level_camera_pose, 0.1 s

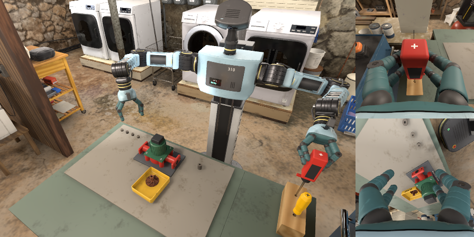R -238 575 802, 9 98 -19, 91 -1 42, 80, tips 19 -48 131, 19 48 131, -19 48 131, -19 -48 132. L 438 514 436, -45 45 -77, -86 0 50, 35, tips 20 25 130, 19 -26 131, -19 -25 131, -19 26 131. Base. Camera 766, -1 60 80, 100 2 0
R440644451509598481591499542080t500500500i500500500m500500500r500500500 L609629359455545423414500550035t500500500i500500500m500500500r500500500 B500500500

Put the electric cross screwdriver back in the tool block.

R440644451510598481591499542080m500501500 L609631359455545423413500550020t500468486i499545473m499545474r499455473
